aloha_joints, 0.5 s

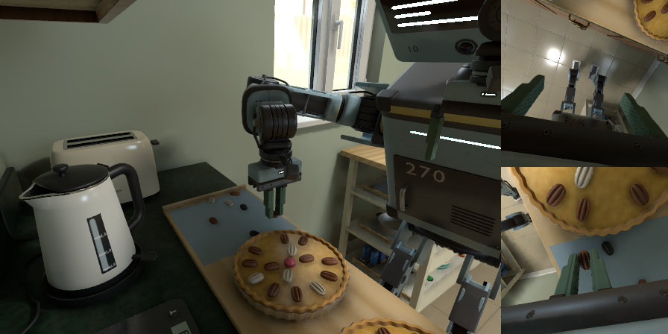R joints 132 46 -103 108 101 -86 -20, 481 -221 78, -1 -1 -100, 99 -17 -1, 17. L joints 145 28 -80 115 -56 99 -88, 339 82 250, 0 0 -100, 0 -100 0, 110. Torso joints 419. Base. Camera 875 186 413, -58 -73 -37, -78 63 -1
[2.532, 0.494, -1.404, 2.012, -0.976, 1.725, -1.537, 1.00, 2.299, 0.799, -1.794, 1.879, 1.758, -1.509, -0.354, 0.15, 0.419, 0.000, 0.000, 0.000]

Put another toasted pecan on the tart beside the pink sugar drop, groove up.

[2.526, 0.496, -1.408, 2.016, -0.980, 1.721, -1.537, 1.00, 2.230, 0.469, -1.752, 1.608, 1.768, -1.495, -0.527, 0.00, 0.421, 0.000, 0.000, 0.000]
